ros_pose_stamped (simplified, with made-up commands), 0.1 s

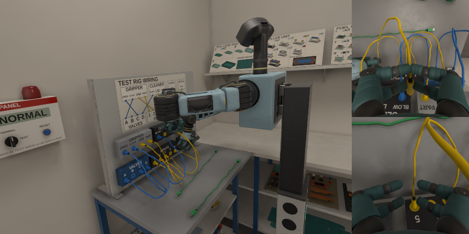R 508 13 90, 13 15 -98, -2 99 15, 22, tips 19 -20 109, 19 19 109, -19 18 109, -19 -19 109. L 446 197 269, 0 0 -100, -1 100 0, 0, tips 19 5 106, 19 -5 106, -19 -11 107, -19 11 107. Base. Camera -185 959 602, 60 -76 -23, -79 -60 -8
right_pose: {position: {x: 0.5078, y: 0.0132, z: 0.0905}, orientation: {x: -0.003, y: 0.995, z: 0.077, w: 0.065}}
right_gripper: {position: 0.0225}
right_thumb: {thumb_x: 0.0186, thumb_y: -0.0201, thumb_z: 0.1095}
right_index: {index_x: 0.0186, index_y: 0.0186, index_z: 0.1093}
right_middle: {middle_x: -0.0186, middle_y: 0.0185, middle_z: 0.1090}
right_ring: {ring_x: -0.0186, ring_y: -0.0191, ring_z: 0.1094}
left_pose: {position: {x: 0.4456, y: 0.1972, z: 0.2688}, orientation: {x: 0.004, y: -1.000, z: 0.001, w: 0.000}}
left_gripper: {position: 0.0000}
left_thumb: {thumb_x: 0.0186, thumb_y: 0.0048, thumb_z: 0.1061}
left_index: {index_x: 0.0186, index_y: -0.0055, index_z: 0.1062}
left_middle: {middle_x: -0.0186, middle_y: -0.0113, middle_z: 0.1074}
left_ring: {ring_x: -0.0186, ring_y: 0.0113, ring_z: 0.1073}
base: {forward: 0.0000, left: 0.0000, turn_left: 0.000}

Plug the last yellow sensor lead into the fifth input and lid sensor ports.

right_pose: {position: {x: 0.4877, y: -0.0266, z: 0.1118}, orientation: {x: 0.000, y: 0.999, z: 0.016, w: 0.029}}
right_gripper: {position: 0.0210}
right_thumb: {thumb_x: 0.0186, thumb_y: -0.0181, thumb_z: 0.1095}
right_index: {index_x: 0.0186, index_y: 0.0186, index_z: 0.1086}
right_middle: {middle_x: -0.0186, middle_y: 0.0176, middle_z: 0.1090}
right_ring: {ring_x: -0.0186, ring_y: -0.0189, ring_z: 0.1099}
left_pose: {position: {x: 0.4452, y: 0.1974, z: 0.2690}, orientation: {x: 0.004, y: -1.000, z: 0.000, w: 0.000}}
left_thumb: {thumb_x: 0.0186, thumb_y: -0.0054, thumb_z: 0.0978}
left_index: {index_x: 0.0186, index_y: 0.0105, index_z: 0.0912}
left_middle: {middle_x: -0.0186, middle_y: 0.0076, middle_z: 0.0908}
left_ring: {ring_x: -0.0186, ring_y: -0.0077, ring_z: 0.0909}
base: {forward: -0.0001, left: 0.0000, turn_left: 0.000}
